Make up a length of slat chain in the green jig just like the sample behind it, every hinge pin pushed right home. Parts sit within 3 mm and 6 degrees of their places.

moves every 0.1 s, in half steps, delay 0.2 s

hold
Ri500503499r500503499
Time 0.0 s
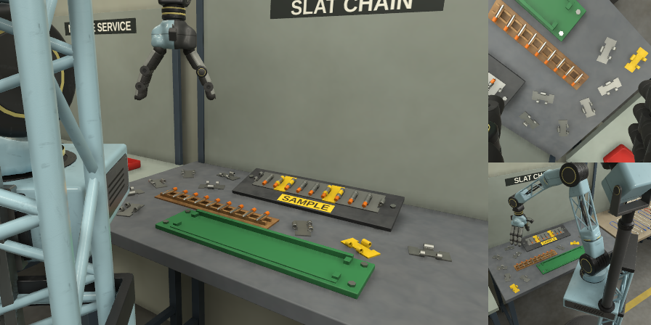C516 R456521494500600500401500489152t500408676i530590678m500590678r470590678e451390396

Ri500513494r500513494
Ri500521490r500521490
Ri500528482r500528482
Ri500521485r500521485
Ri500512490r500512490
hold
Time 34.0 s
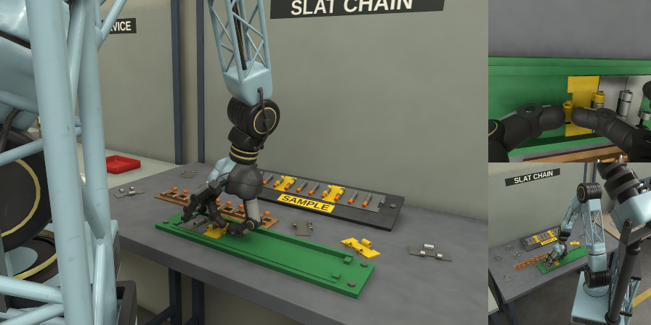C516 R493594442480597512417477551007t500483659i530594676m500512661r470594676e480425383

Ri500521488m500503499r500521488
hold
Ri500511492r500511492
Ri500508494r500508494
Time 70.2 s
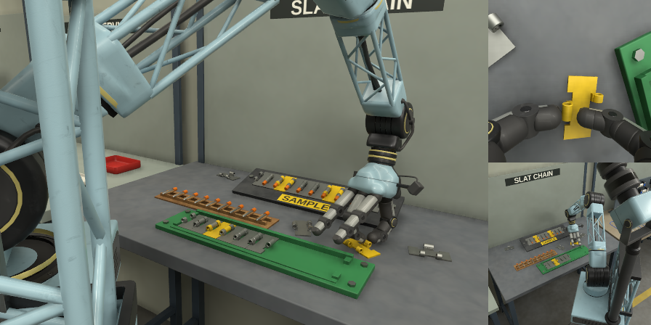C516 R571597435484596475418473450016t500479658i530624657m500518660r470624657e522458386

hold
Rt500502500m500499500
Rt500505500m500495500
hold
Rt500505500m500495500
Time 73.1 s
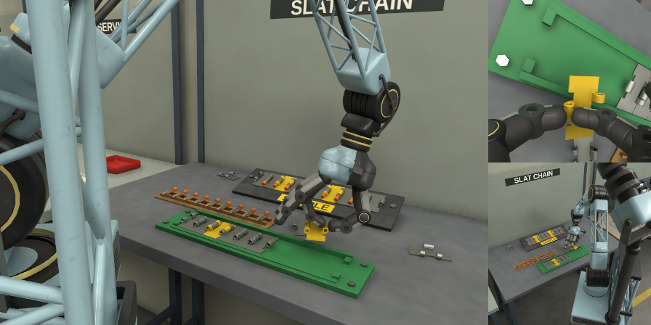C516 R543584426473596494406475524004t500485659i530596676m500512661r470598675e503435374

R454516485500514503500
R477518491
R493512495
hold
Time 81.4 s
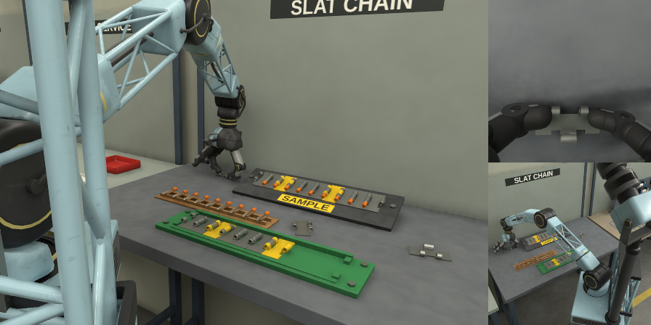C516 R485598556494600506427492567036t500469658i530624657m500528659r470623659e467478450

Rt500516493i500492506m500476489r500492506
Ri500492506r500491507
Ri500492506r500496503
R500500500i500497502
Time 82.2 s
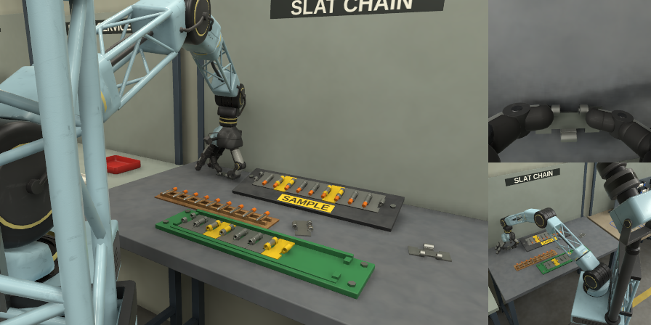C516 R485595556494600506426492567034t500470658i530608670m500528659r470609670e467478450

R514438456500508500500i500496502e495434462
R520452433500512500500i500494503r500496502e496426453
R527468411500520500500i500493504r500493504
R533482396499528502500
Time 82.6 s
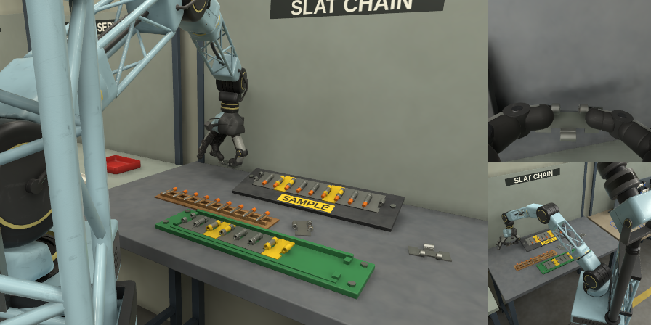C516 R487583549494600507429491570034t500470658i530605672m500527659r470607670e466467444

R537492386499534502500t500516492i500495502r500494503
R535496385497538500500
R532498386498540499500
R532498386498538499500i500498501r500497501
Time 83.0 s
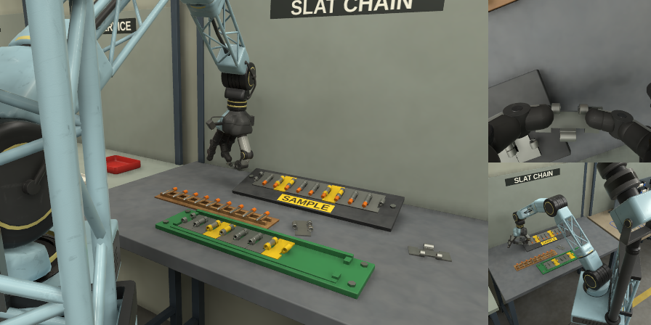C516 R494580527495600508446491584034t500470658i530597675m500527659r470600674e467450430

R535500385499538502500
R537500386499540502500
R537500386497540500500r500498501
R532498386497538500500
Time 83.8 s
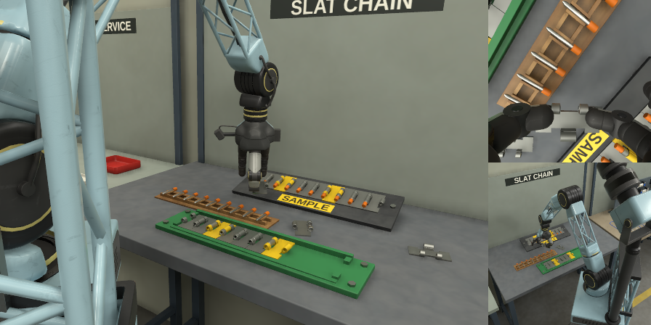C516 R510580478501600509502491600034t500471658i530595676m500527660r470595676e464429405

R537500386497538500500
R534498387500538500500
R535498385498536499500
R534500387498534499500
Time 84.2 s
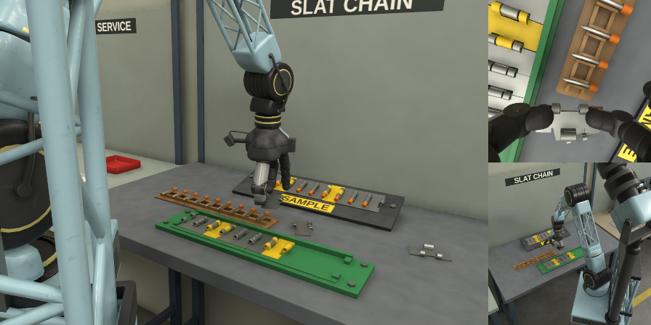C516 R517580454503600508531491595034t500471658i530595676m500527660r470595677e463424395

R533506391497526500500
R533512396497518500500
R527524414498510499500
R520534438500506500500
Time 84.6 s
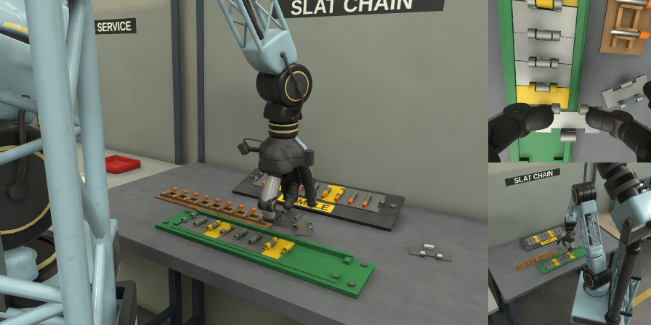C516 R525580431504600507551491586034t500471658i530595676m500527660r470595677e464420386

R510536468
R505530489
R498516499
hold
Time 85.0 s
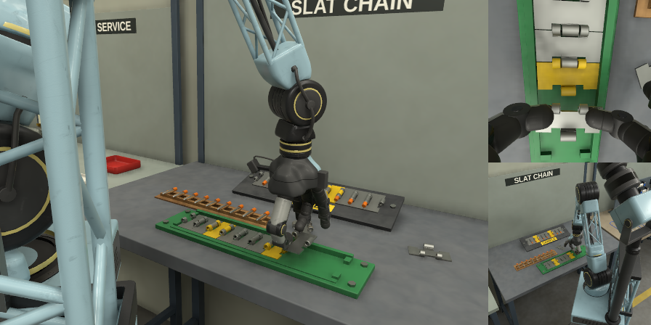C516 R529587419504600507554491583034t500471658i530595676m500527660r470595677e470421383

R500500500
hold
hold
hold
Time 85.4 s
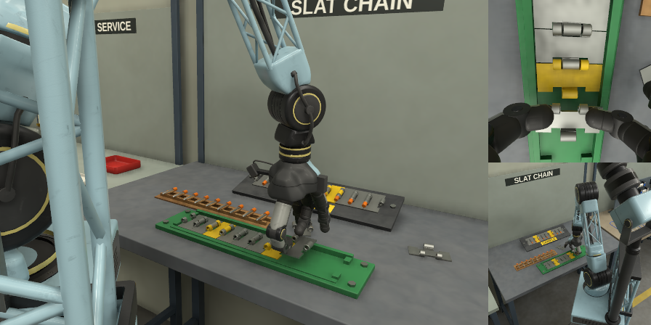C516 R529589419504600507554492584034t500471658i530595676m500527660r470595677e471422384

R501506498497498505500
R502514497496496509500
R506518499498496506500
R502514501500498503500
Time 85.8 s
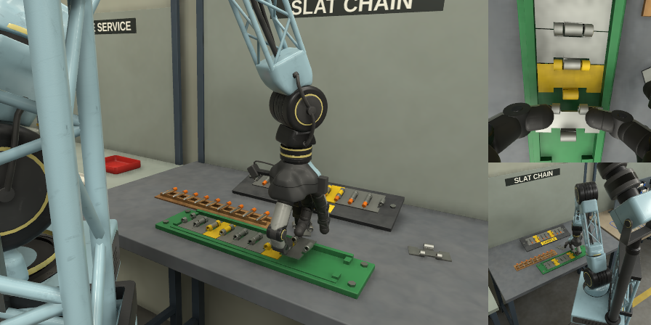C516 R528590419502600506554494584034t500471658i530595676m500527660r470595677e472422385

R495512504
R491510506t500516491m500477489
R491506506
R488502506
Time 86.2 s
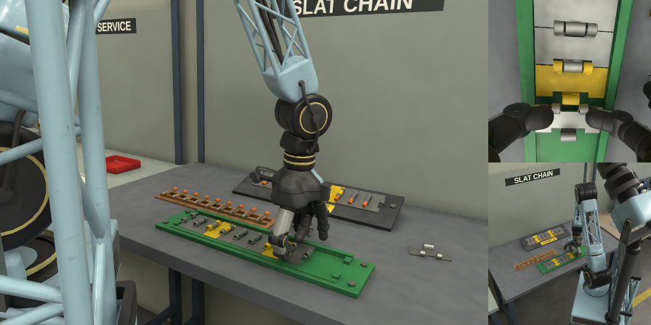C516 R528593419500600505552496585034t500471658i530595676m500528660r470595677e476424387

R491500506
R495500504
hold
hold
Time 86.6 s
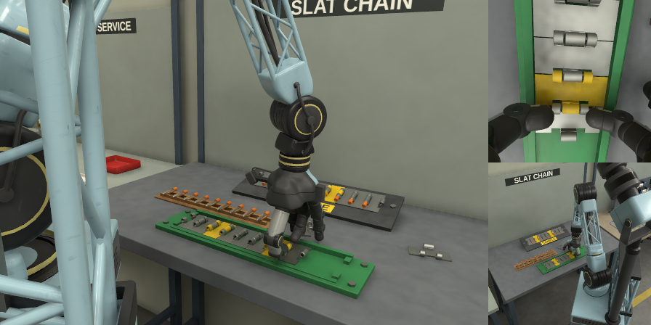C516 R526594421500600506553495585034t500471658i530595676m500528660r470595677e475425388

Rt500512494m500482492
Rt500504498m500493498
Rt500499500m500500501
Rm500501500
Rt500498500
Rm500502500
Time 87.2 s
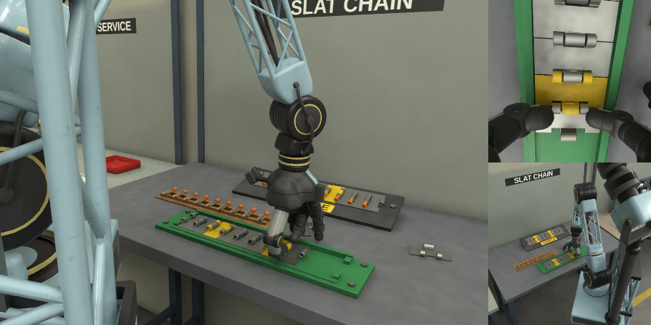C516 R526593421500600506552495585034t500471658i530595676m500528660r470595677e475425388

Rt500496500m500504500
Rm500504500
Rt500496500i500509496r500509496
Rt500498500i500517491m500501500r500517491
Ri500521487r500523486
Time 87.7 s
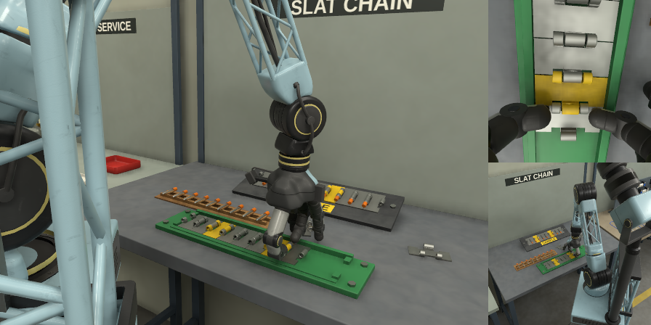C516 R526594421500600505552495585041t500467657i530595676m500532660r470595676e475425388

Ri500519487r500519487
R500498500r500512491
R502484501i500509493r500508493
R507468500i500505496r500505495
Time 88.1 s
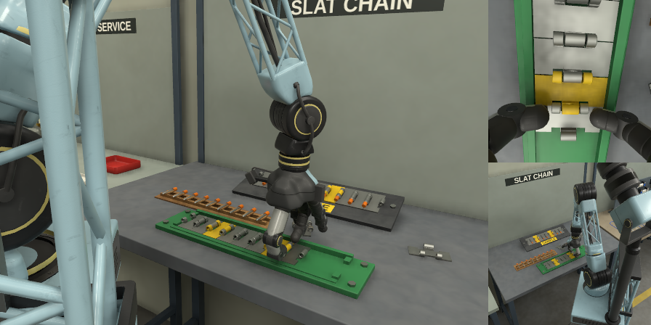C516 R526594421500600505552495585043t500466657i530618663m500532660r470618663e475425388

R529460501500494500500
R556462501500482500500i500502498
R582474502500460500500r500502499
R594484503501438498500
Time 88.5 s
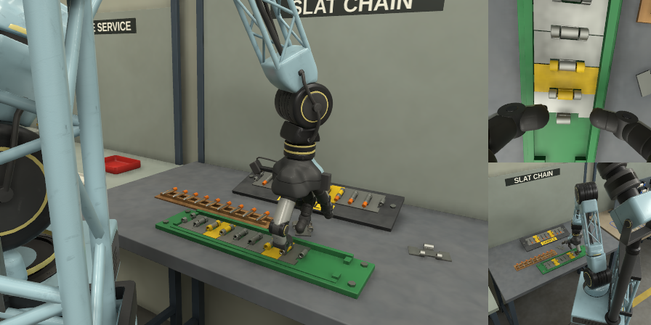C516 R530587421500600506549495587043t500466657i530624658m500532660r470623658e473423385

R595494504501426498500
R594498503501422498500
R593500505502422497500
R594500503502422497500
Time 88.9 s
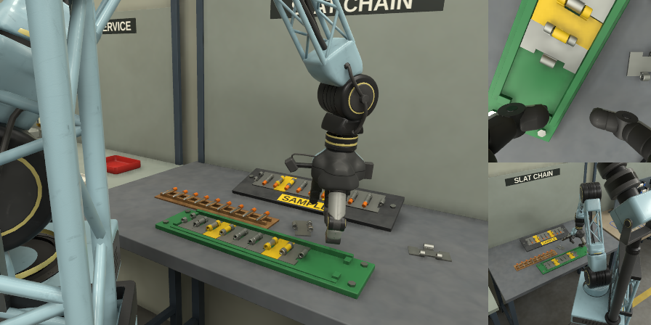C516 R550584422498600505506495600043t500466657i530624657m500532660r470625656e483426382

R594500503503422500500
R593500505503422500500
R591500503504422498500
R591502503504422498500
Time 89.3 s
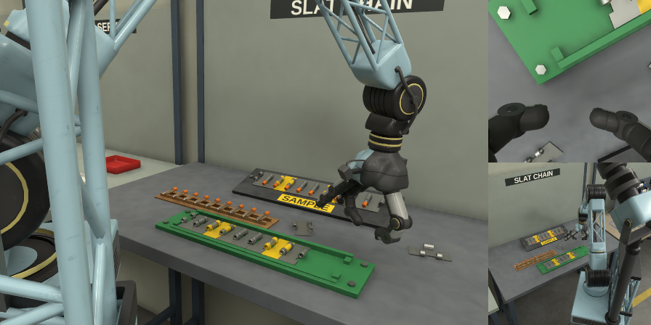C516 R570584423495600505450493586043t500466657i530625657m500532660r470625657e499433378

R595504504503428500500e567554489
R595508504502436501500
R581514506503456500500
R568520502501480498500
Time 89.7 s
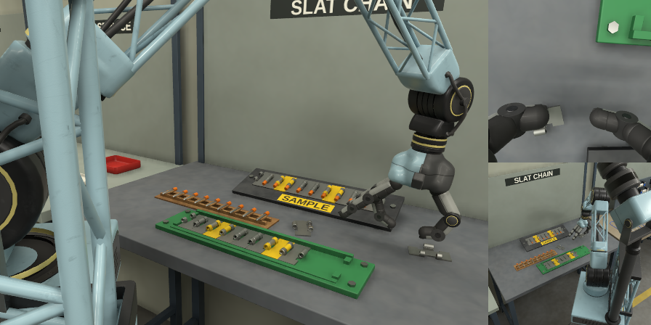C516 R590584424492600504412491546043t500466657i530625657m500532660r470625657e514444374

R539522503501494498500
R516524502
hold
R498504499
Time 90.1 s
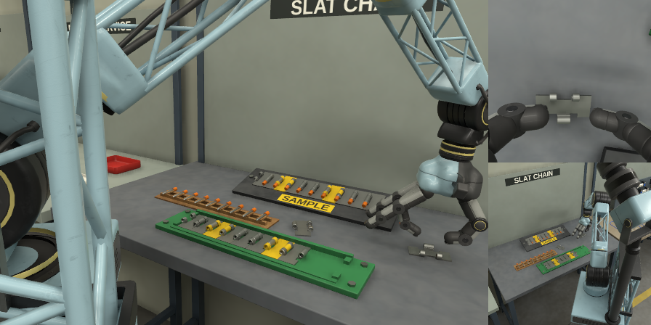C516 R602589425491600503406490532043t500466657i530625657m500532660r470625657e524455374

hold
hold
R501514498
R501530498
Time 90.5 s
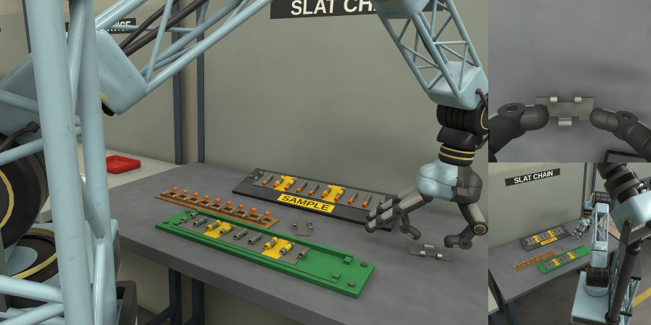C516 R602590425492600503406491532043t500466657i530625657m500532660r470625657e525456375

R500538500498500499500
R500532500
R497518500
hold
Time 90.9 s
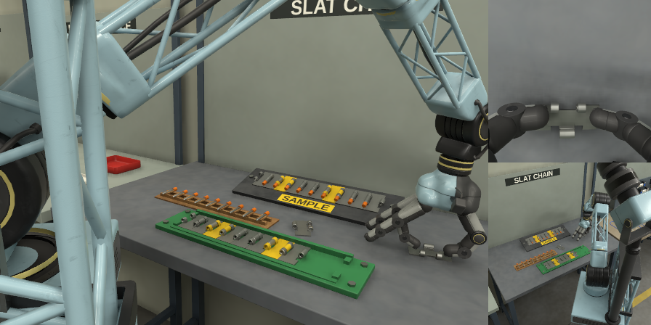C516 R602596425492600503406491532043t500466657i530625657m500532660r470625657e527458375

hold
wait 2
Rt500505500m500496500
Rt500506500m500495500
Rm500495500
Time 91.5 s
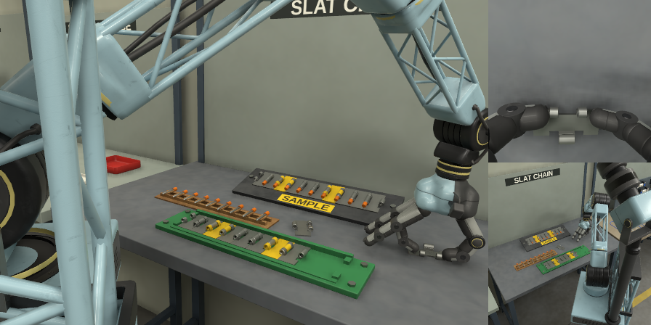C516 R602598425492600503406492532043t500466657i530625657m500532660r470625657e527459376

Rt500500501m500499499
R500500500t500505498i500497503m500490496r500498502
Rt500511495i500493506m500480490r500494505
Rt500515492m500474487r500492507
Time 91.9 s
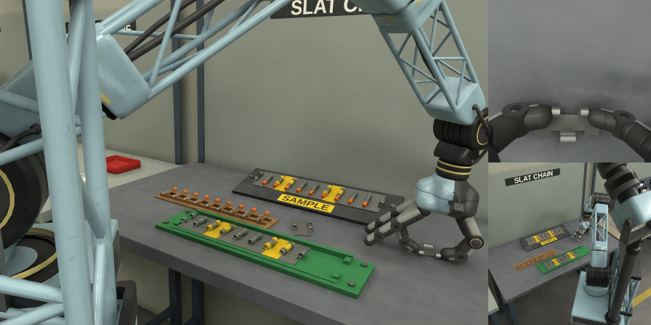C516 R602597425492600503406492532038t500469658i530625657m500530661r470625657e527459376

Ri500492506m500477489r500492507
Rt500516493i500492506m500476489r500492506
Ri500492506r500492506
Ri500492505r500492505
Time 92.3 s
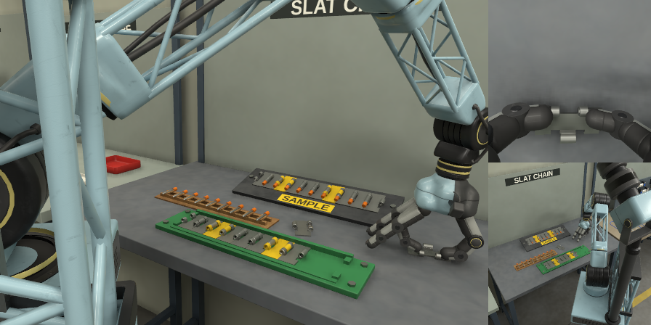C516 R602597425492600503406492532034t500470658i530618663m500528659r470618663e527459376

Ri500492505r500492505
Ri500492505r500493504
R500492500t500516492i500492505r500493504
R498472499i500493504r500493504
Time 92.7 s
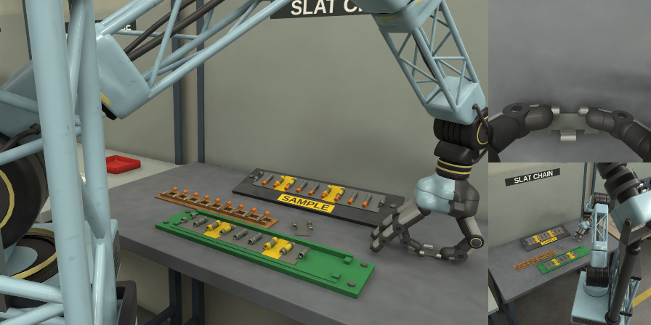C516 R602597425492600503406492532034t500470658i530608670m500528659r470608670e527459376

R487452498500506500500
R465444494500516500500r500496502
R440450491500536500500
R419464489500562500500i500498501r500498501
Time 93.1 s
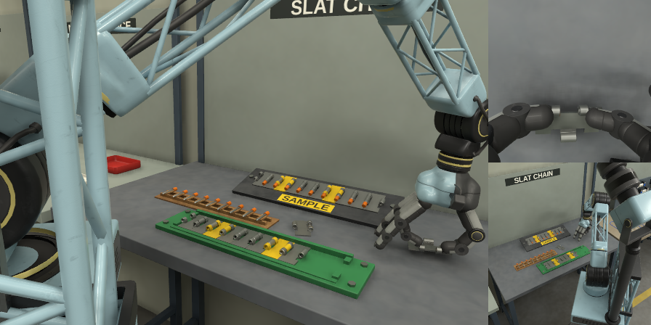C516 R601592424492600503406492534034t500470658i530600674m500528660r470601674e525456375

R407480485500580500500r500498501
R406490484500588500500
R407496485500590503500
R406498487500588503500
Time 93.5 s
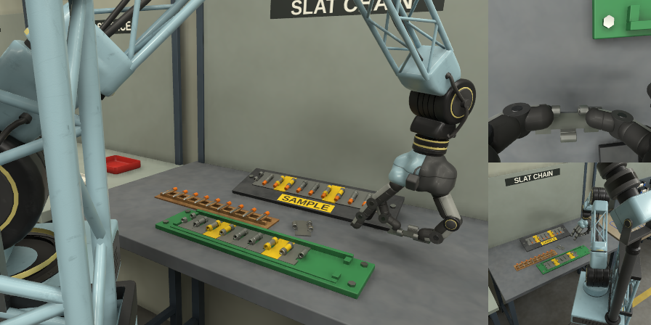C516 R586585422495600506428492569034t500470658i530598675m500528660r470598675e511442375

R406498487499588502500
R406498487499588502500
R404500486499588502500
R403502485499586502500
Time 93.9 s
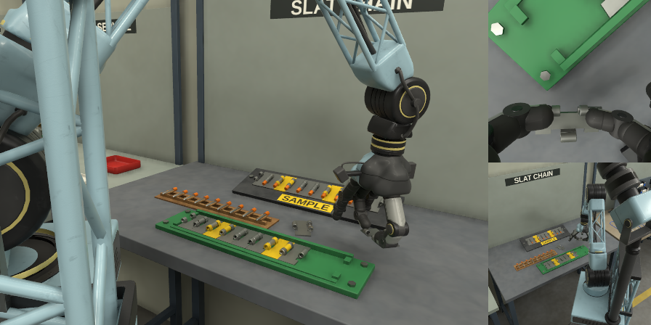C516 R566584419499600508485492599034t500470658i530598675m500528660r470597676e495431378

R406504487500570500500
R413510487500544500500
R435516491499522502500
R465520494
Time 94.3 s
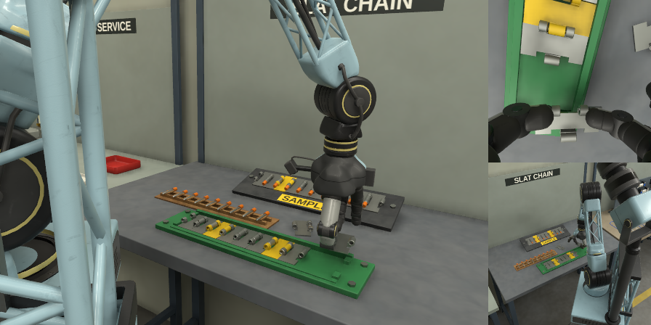C516 R546585416504600508544491589034t500470658i530598675m500528660r470597676e479424382

R484518498
hold
hold
hold
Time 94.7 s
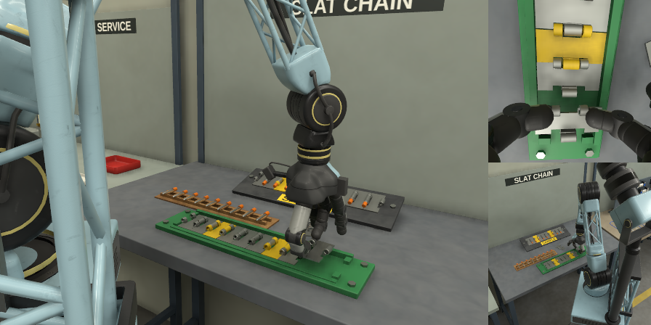C516 R536588414504600507553492584034t500470658i530598675m500528660r470597676e475423383

R503508500502500497500
R503516500503500495500
R501518498
R499514502501500498500
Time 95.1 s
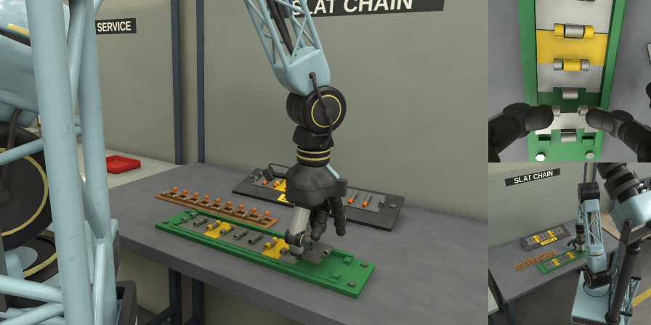C516 R536589414505600507553491585034t500470658i530598675m500528660r470597676e476423383

R497512505
R494510505
R491508506
R488504506
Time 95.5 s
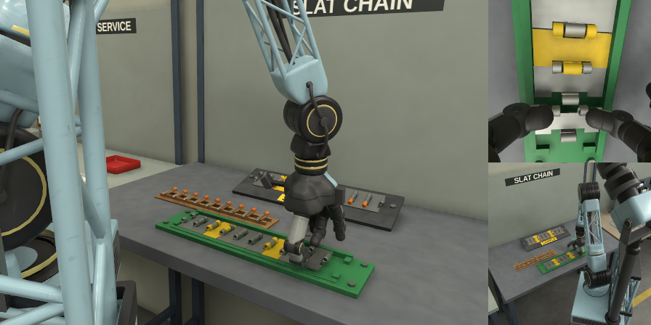C516 R536593415506599508553489584034t500470658i530598675m500528660r470597676e478424383

R491500506
R495498504
hold
hold
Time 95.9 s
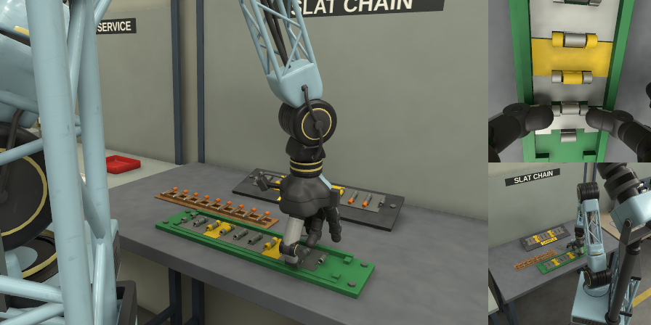C516 R534594416507599508553489584034t500470658i530598675m500528660r470597676e478424384

Rt500512494i500499500m500481492r500499500
R500500500t500504498m500493498
Rt500499500i500501500m500501500r500501500
Ri500501500r500501500
Rt500498500
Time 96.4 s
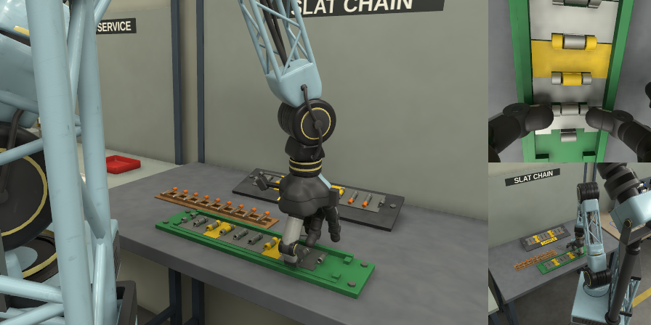C516 R534594416507599509553489584034t500470658i530597676m500528660r470596676e478424384

Rm500502500
Rt500496500m500504500
Rt500496500m500504500
Rt500497500i500501499r500501499
Ri500514492m500501500r500514492
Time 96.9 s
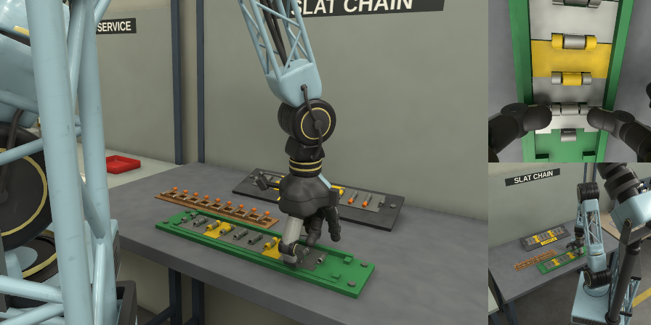C516 R534594416507599509553489584038t500468658i530598676m500530660r470597676e478424384

Ri500520487r500516490
Ri500520486r500516490
R500496500i500514489r500513490
R499484502i500509492r500512490
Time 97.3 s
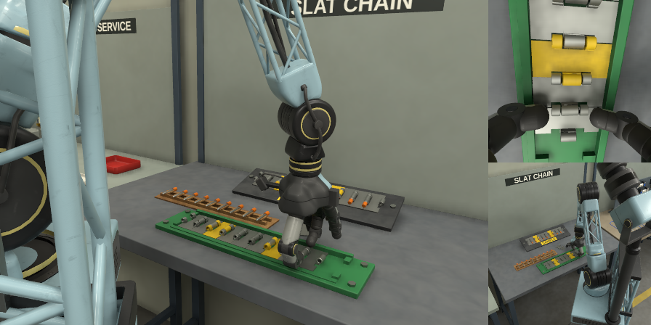C516 R534594416507599509553489584044t500466658i530609670m500532660r470607670e478424384

R498470506502502501500i500506495r500509492
R500462524505510503500r500506495
R504462547508520506500
R504472560513534512500
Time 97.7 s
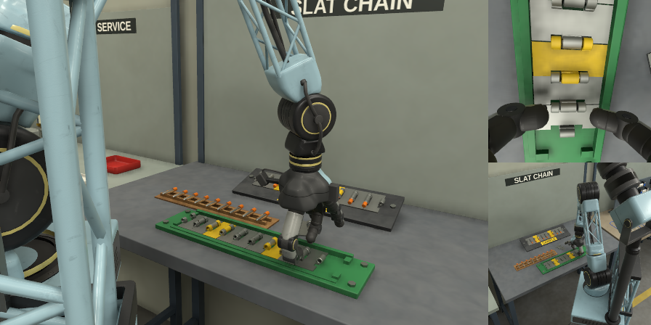C516 R534591417506599509553489584044t500465658i530623658m500532660r470621659e475423383

R502486563520544517500
R503494561526550516500
R503498561528552513500
R502498563529552511500
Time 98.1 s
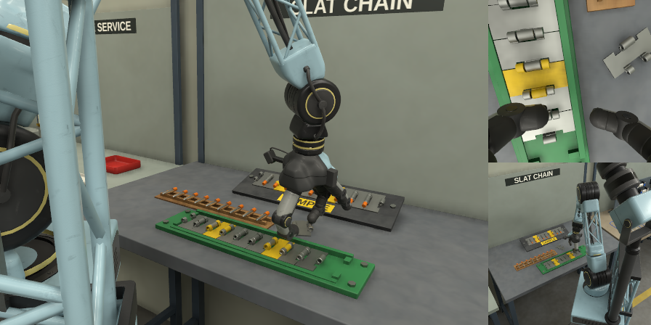C516 R534585428502599517572487568044t500465658i530625657m500532660r470624657e474422383

R503500558529550508500
R502502548527542504500
R501502537520530502500e525504476
R501502530516524502500
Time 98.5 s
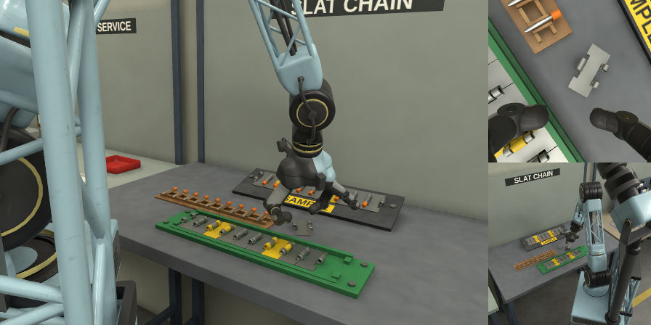C516 R535584442504594535593484534044t500465658i530624657m500532660r470624657e479423380

R501504530514524500500
R501506530513520499500
R500510534510514500500
R499512539507512500500e523514512
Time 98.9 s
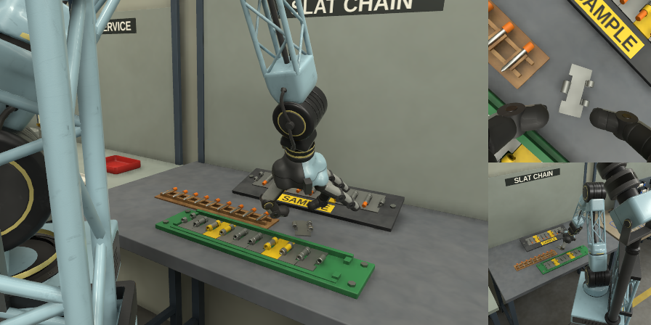C516 R535585449511589545598482512044t500465658i530624657m500532660r470624657e485425376

R501518530e507512532
R501520516
R501514506
hold
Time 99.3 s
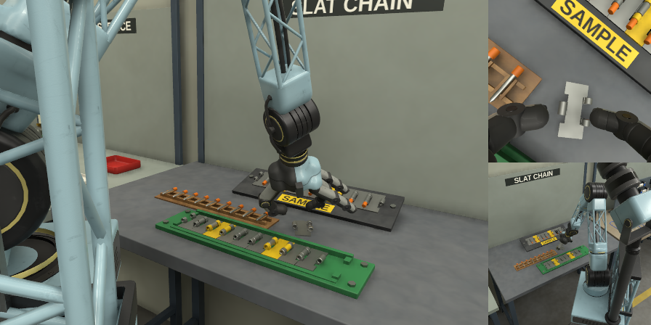C516 R535588456515587548598482503044t500465658i530624657m500532660r470624657e490427377

hold
hold
hold
Rt500504500m500497500
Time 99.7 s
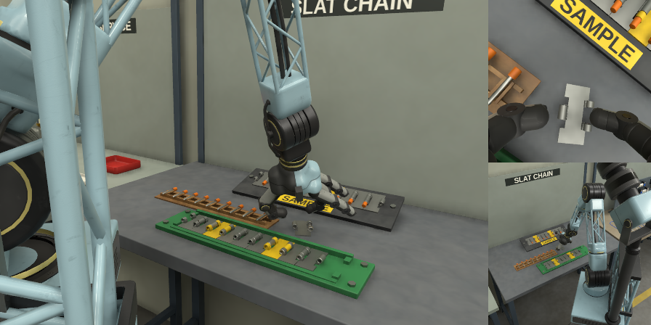C516 R535590457515586548598482503044t500465658i530624657m500532660r470624657e490429380

Rt500508500m500494500
Rt500511500m500491500
Rt500512500m500489500
Rt500501499i500499501m500496498r500499501
Rt500496500i500501500m500499500r500501500
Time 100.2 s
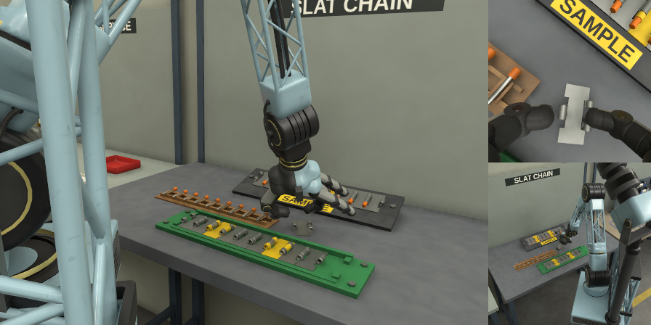C516 R535590457515586548598482503030t500473658i530624657m500526660r470624657e490429380

Rt500498500m500499500
Rt500502500m500496501
Rt500505500
Rt500506500
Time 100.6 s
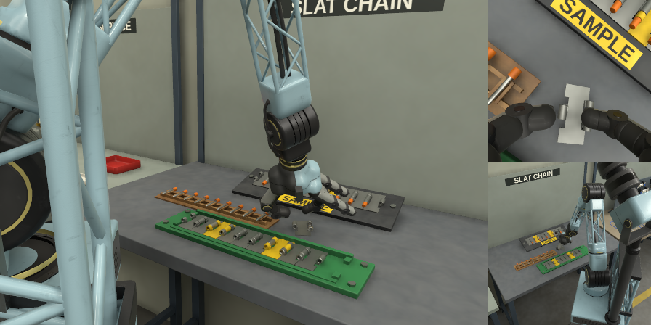C516 R535590457515586548598482503026t500473658i530625657m500522660r470625657e490429380

Rt500505498i500499501m500493497r500499500
Rt500499500i500501499m500499500r500501499
Rt500501500r500502498
Rt500503499i500499500m500495498r500503498
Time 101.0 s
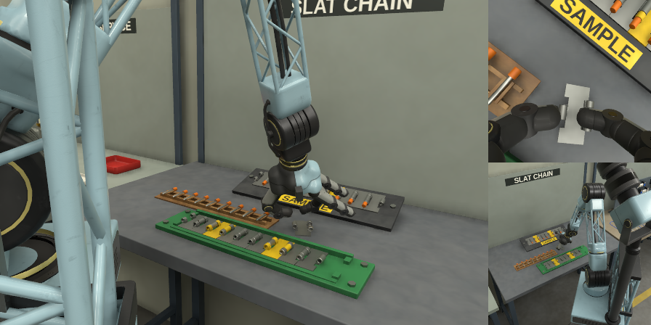C516 R535590457515586548598482503014t500479657i530624658m500516659r470621660e490429380

Rt500502501i500501499m500502501r500505496
Ri500503497r500503497
Rt500500501i500503497
Ri500504496r500501499
